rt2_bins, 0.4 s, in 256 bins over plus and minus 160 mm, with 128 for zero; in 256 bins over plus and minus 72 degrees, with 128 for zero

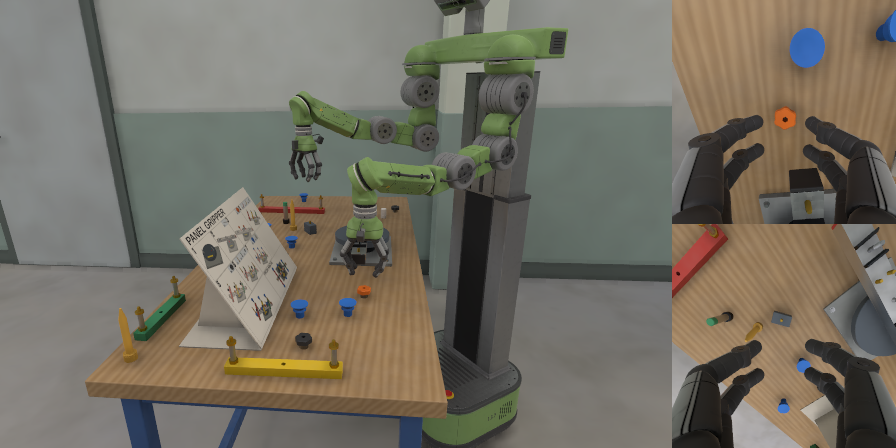R 512 -300 227, 0 1 -100, -30 95 1, 48, tips 19 -32 147, 18 32 147, -18 32 147, -18 -32 147. L 583 227 85, 0 0 -100, 75 -66 0, 46, tips 18 31 146, 18 -31 146, -18 -31 146, -18 31 146. Base. Camera 1126 1099 572, -44 -84 -33, -88 47 -2

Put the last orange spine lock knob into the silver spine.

0 123 59 155 128 128 185 157 128 128 128 128 128 128 128 128 128 128 128 128 128 128 128 128 128 128 162 128 128 128 128 128 128 128 128 128 128 128 128 128 128 128
